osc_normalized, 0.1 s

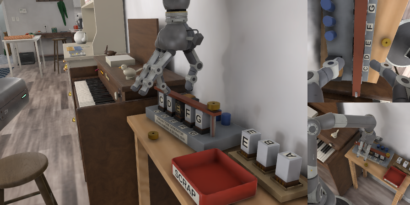R 598 73 935, 0 0 -100, -94 -34 0, 54, tips 0 -43 175, 30 123 158, 0 34 177, -30 120 161. Camera 436 -642 1130, 12 94 -32, 99 -14 -4

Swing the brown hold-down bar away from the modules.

[0.001, -0.002, -0.039, 0.000, 0.000, 0.000, 0.57, 0.000, 0.022, 0.002, 0.000, 0.000, 0.000, 0.000, -0.022, 0.001, 0.000, 0.000, 0.000]
